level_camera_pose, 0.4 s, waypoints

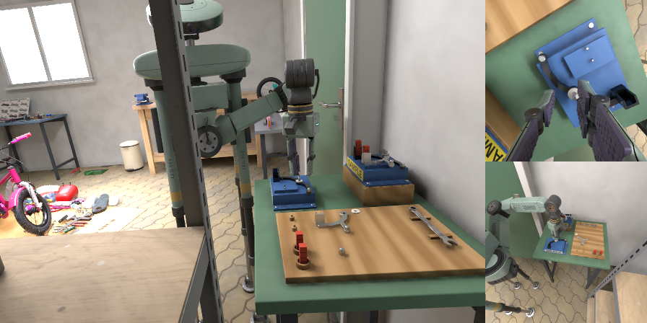R 137 270 736, 0 100 0, -86 0 50, 28. Base. Camera 1177, -3 31 95, 100 9 0
R534568434500600500414500550028 B500500500

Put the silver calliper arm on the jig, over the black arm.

R550567400500600500414500550028
